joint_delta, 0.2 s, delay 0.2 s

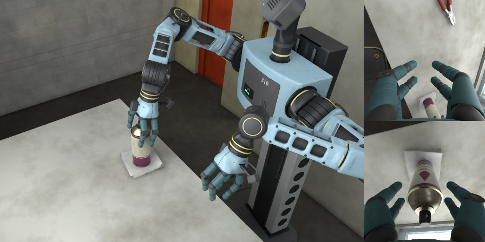R joints 119 14 -112 81 -73 74 150, 548 -24 131, 26 1 -97, -4 100 0, 85, tips 19 -50 131, 19 51 131, -19 51 131, -19 -50 131. L joints 140 76 -121 125 -87 84 49, 449 300 155, 38 2 -93, 93 4 38, 28, tips 19 22 131, 19 -22 131, -19 -22 131, -19 21 131. Torso joints 659. Camera 791 780 847, -34 -70 -62, -91 42 3

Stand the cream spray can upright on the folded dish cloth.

R567514547504547578495507t500496500i500503500m500503500r500496500 Lt500500500i500500500m500500500r500500500
